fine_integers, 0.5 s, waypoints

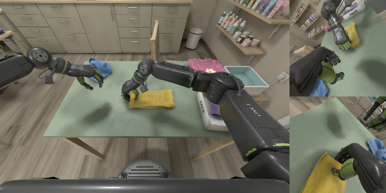R 474 74 17, 0 -11 -99, -3 99 -11, 26, tips 15 26 124, 21 66 125, 4 68 126, -12 67 121, -28 70 110. L 481 250 116, 5 -13 -99, -36 92 -14, 31, tips 15 -24 124, 21 -70 125, 4 -70 125, -12 -71 122, -27 -72 109. Base. Head 0 52. Camera 98 2 522, 62 0 -79, 0 -100 0
47382,7371,1749,462,-31327,1728,2595,1493,2643,12414,2094,6650,12509,354,6826,12553,-1230,6737,12145,-2751,7005,10969,48085,24971,11574,-5673,30570,-2211,3086,1467,-2395,12434,2102,-6985,12528,417,-6977,12542,-1243,-7057,12198,-2732,-7240,10938,0,0,0,-15,9062

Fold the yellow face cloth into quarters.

47400,7033,1414,460,-31313,1776,0,1735,5269,11550,1997,5201,12168,431,5827,12280,-1231,6007,12150,-2762,6193,10872,48089,24934,11583,-5667,30569,-2203,3105,1480,-2325,12437,2098,-7031,12526,420,-7045,12540,-1240,-7063,12195,-2727,-7258,10938,1,0,0,-19,9062
